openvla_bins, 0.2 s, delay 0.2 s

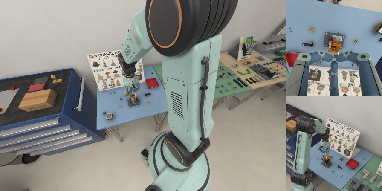R -77 -32 672, 0 57 82, -99 -9 7, 10, tips 0 -14 132, 11 6 132, -11 6 132. Base. Camera 678, 0 -58 -82

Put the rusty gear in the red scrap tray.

128 130 131 117 126 130 22 128 128 128 128 128 128 128 128 128 128 128 128
